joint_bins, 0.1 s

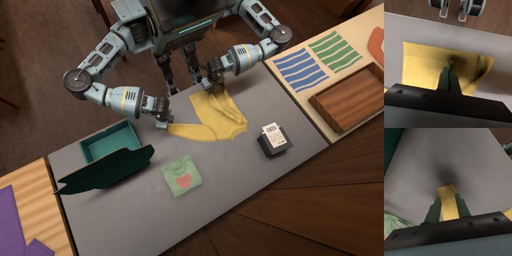R joints 124 65 -107 120 85 -77 3, 432 -309 46, 0 1 -100, -80 60 1, 34. L joints 116 14 -100 115 82 -82 99, 367 -3 37, 0 0 -100, 6 100 0, 3. Torso joints 370. Base. Camera 783 -379 956, -28 18 -94, 49 87 2

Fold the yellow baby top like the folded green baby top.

128 128 128 128 128 128 128 78 127 130 127 130 127 129 127 0 128 128 128 128
